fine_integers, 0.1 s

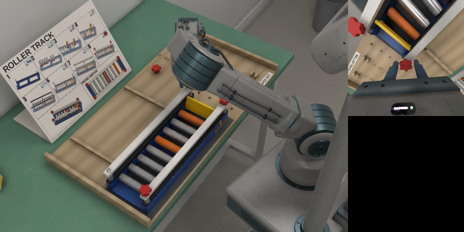R 526 9 941, 0 0 -100, 55 84 0, 44. Base. Camera -303 790 2088, 50 -42 -76, -68 -73 -4
52633,924,94085,9000,30077,-26,4367,0,0,0

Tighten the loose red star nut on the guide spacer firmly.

52604,913,94068,9067,30061,-36,4640,0,5,-1
